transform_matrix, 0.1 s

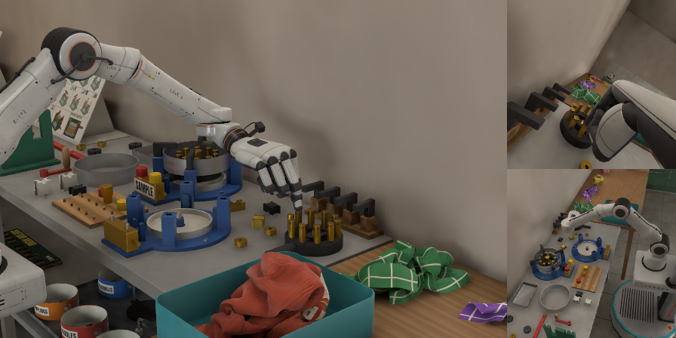R 729 -276 882, 9 -48 -88, -5 -88 47, 0, tips 30 62 114, 25 68 177, 9 62 105, -14 57 94, -32 55 85. Base. Camera -455 -1437 1513, 64 70 -31, 74 -68 -1
matrix: 0.995 -0.051 0.090 0.729 -0.002 -0.880 -0.476 -0.276 0.103 0.473 -0.875 0.882; gripper: 0.000; thumb: 0.030 0.062 0.114; index: 0.025 0.068 0.177; middle: 0.009 0.062 0.105; ring: -0.014 0.057 0.094; little: -0.032 0.055 0.085
base: 0.000 0.000 0.000

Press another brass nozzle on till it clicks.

matrix: 0.996 -0.049 0.081 0.726 -0.005 -0.882 -0.471 -0.274 0.094 0.468 -0.879 0.856; thumb: 0.030 0.063 0.114; index: 0.025 0.067 0.177; middle: 0.008 0.062 0.105; little: -0.031 0.055 0.085
